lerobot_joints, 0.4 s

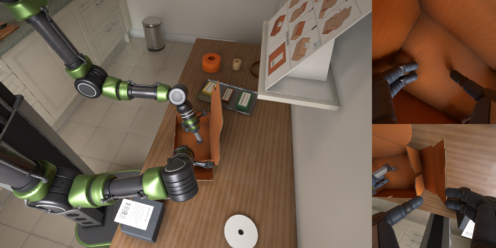R joints 7 4 106 53 -102 106, 489 -155 146, 3 20 -98, -12 -97 -20, 38, tips 0 -28 130, 12 27 131, -12 27 131. L joints -13 7 83 31 -63 117, 544 74 12, 10 6 -99, 41 -91 -1, 60, tips 0 39 137, 12 -37 139, -12 -38 138. Torso joints 749. Base. Camera 489 -457 812, 2 60 -80, 99 -9 -4
{"right_j1.pos": 6.8, "right_j2.pos": 3.8, "right_j3.pos": 106.0, "right_j4.pos": 53.4, "right_j5.pos": -101.8, "right_j6.pos": 105.5, "right_grip.pos": 30, "right_thumb_x.pos": 0.0, "right_thumb_y.pos": -28.1, "right_thumb_z.pos": 129.8, "right_index_x.pos": 11.5, "right_index_y.pos": 27.1, "right_index_z.pos": 130.9, "right_middle_x.pos": -11.5, "right_middle_y.pos": 27.1, "right_middle_z.pos": 130.6, "left_j1.pos": -13.0, "left_j2.pos": 6.7, "left_j3.pos": 83.1, "left_j4.pos": 30.6, "left_j5.pos": -62.7, "left_j6.pos": 117.0, "left_grip.pos": 47, "left_thumb_x.pos": 0.0, "left_thumb_y.pos": 38.9, "left_thumb_z.pos": 137.1, "left_index_x.pos": 11.5, "left_index_y.pos": -37.3, "left_index_z.pos": 138.6, "left_middle_x.pos": -11.5, "left_middle_y.pos": -38.2, "left_middle_z.pos": 137.9, "t1.pos": 749.3, "forward.pos": 0.0, "left.pos": 0.0, "turn_left.pos": 0.0}

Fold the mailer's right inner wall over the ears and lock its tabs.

{"right_j1.pos": 7.3, "right_j2.pos": 4.0, "right_j3.pos": 106.4, "right_j4.pos": 52.9, "right_j5.pos": -101.9, "right_j6.pos": 106.9, "right_grip.pos": 33, "right_thumb_x.pos": 0.0, "right_thumb_y.pos": -30.5, "right_thumb_z.pos": 129.7, "right_index_x.pos": 11.5, "right_index_y.pos": 29.7, "right_index_z.pos": 130.9, "right_middle_x.pos": -11.5, "right_middle_y.pos": 29.7, "right_middle_z.pos": 130.7, "left_j1.pos": -13.0, "left_j2.pos": 6.7, "left_j3.pos": 81.6, "left_j4.pos": 30.8, "left_j5.pos": -61.6, "left_j6.pos": 116.1, "left_grip.pos": 48, "left_thumb_x.pos": 0.0, "left_thumb_y.pos": 41.4, "left_thumb_z.pos": 138.2, "left_index_x.pos": 11.5, "left_index_y.pos": -37.2, "left_index_z.pos": 138.7, "left_middle_x.pos": -11.5, "left_middle_y.pos": -35.8, "left_middle_z.pos": 140.0, "t1.pos": 748.5, "forward.pos": 0.0, "left.pos": 0.0, "turn_left.pos": 0.0}
